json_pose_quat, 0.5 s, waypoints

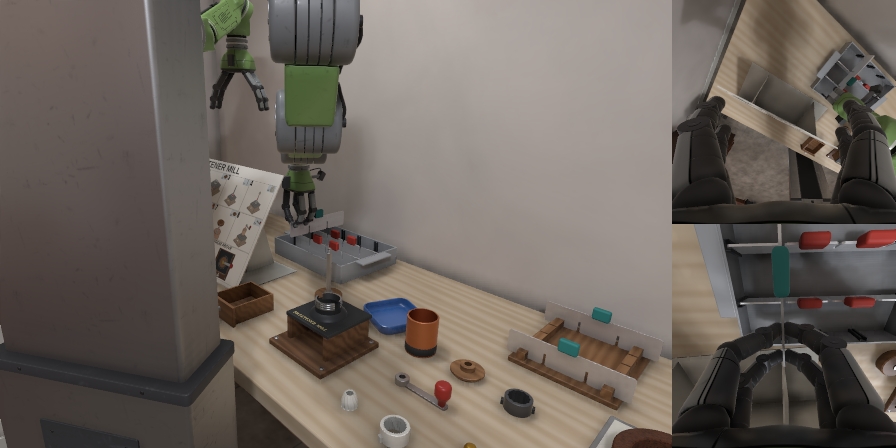R 616 -4 108, 0 -1 -100, -55 -83 1, 0, tips 18 -7 145, 18 5 146, -18 5 146, -18 -6 146. L 689 199 415, 0 0 -100, 0 -100 0, 126, tips 18 74 147, 18 -74 147, -18 -74 147, -18 74 147. Base. Camera -523 -378 475, 93 22 -30, 24 -97 2
{"right": {"position": [0.616, -0.004, 0.108], "rotation": [0.006, 0.957, -0.289, 0.001], "gripper": 0.000, "thumb": [0.018, -0.007, 0.145], "index": [0.018, 0.005, 0.146], "middle": [-0.018, 0.005, 0.146], "ring": [-0.018, -0.006, 0.146]}, "left": {"position": [0.689, 0.199, 0.415], "rotation": [0.000, -1.000, 0.000, 0.001], "gripper": 0.126, "thumb": [0.018, 0.074, 0.147], "index": [0.018, -0.074, 0.147], "middle": [-0.018, -0.074, 0.147], "ring": [-0.018, 0.074, 0.147]}, "base": [0.000, 0.000, 0.000]}

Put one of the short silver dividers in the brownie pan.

{"right": {"position": [0.615, -0.005, 0.095], "rotation": [0.010, 0.957, -0.290, 0.004], "thumb": [0.018, 0.020, 0.128], "index": [0.018, -0.035, 0.114], "middle": [-0.018, -0.034, 0.117], "ring": [-0.018, 0.032, 0.118]}, "left": {"position": [0.689, 0.199, 0.416]}}
